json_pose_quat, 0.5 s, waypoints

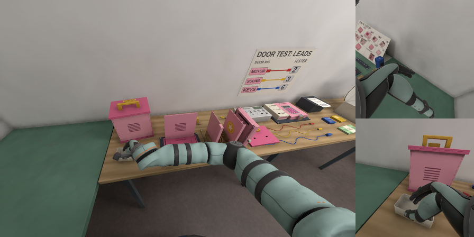R 492 151 58, 5 64 -76, 100 -8 0, 23, tips 12 22 104, 20 57 106, 5 58 105. L 363 441 410, 73 47 -50, 66 -67 33, 81, tips 13 10 103, 18 -89 104, 3 -89 105. Base. Head -10 32. Camera 172 -14 527, 73 -15 -67, -17 -98 3
{"right": {"position": [0.492, 0.151, 0.058], "rotation": [0.233, -0.689, -0.638, -0.253], "gripper": 0.023, "thumb": [0.012, 0.022, 0.104], "index": [0.020, 0.057, 0.106], "middle": [0.005, 0.058, 0.105]}, "left": {"position": [0.363, 0.441, 0.410], "rotation": [0.044, -0.767, -0.404, -0.496], "gripper": 0.081, "thumb": [0.013, 0.010, 0.103], "index": [0.018, -0.089, 0.104], "middle": [0.003, -0.089, 0.105]}, "base": [0.000, 0.000, 0.000], "head": [-0.174, 0.557]}

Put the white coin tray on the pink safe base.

{"right": {"position": [0.491, 0.146, 0.016], "thumb": [0.012, 0.022, 0.105]}}
